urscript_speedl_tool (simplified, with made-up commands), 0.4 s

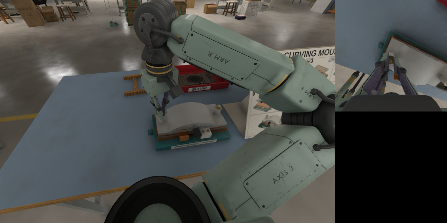R -21 312 288, 0 100 0, 83 0 56, 11. Base. Head -10 48. Camera 1285, 0 74 67, 100 0 0

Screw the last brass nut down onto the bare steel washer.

speedl(in_tool([0.000, 0.000, 0.000, 0.00, -0.01, 2.20]), a=5)
rq_move(255)
set_base([0.000, 0.000, 0.000])
set_head([0.00, 0.00])
